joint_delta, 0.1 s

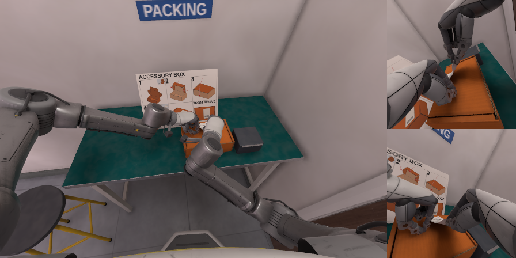R joints 15 12 -48 116 -43 -90 78, 571 -96 152, 52 0 -85, 75 -47 46, 0, tips 17 44 134, 18 54 135, 7 49 68, -11 47 60. L joints 72 43 -104 97 -1 -4 86, 596 -36 95, 3 -29 -96, -43 86 -28, 0, tips 18 -47 131, 18 -59 136, 7 -46 74, -11 -44 66. Torso joints 800. Base. Head -3 50. Camera 131 -3 674, 64 -3 -77, -5 -100 0

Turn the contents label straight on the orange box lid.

R506499502501507493487500t501515494i502487494m500500500r500500499 L498499499497500500499500t498506503i500503500m499500506r500501506 B500500500 E499500
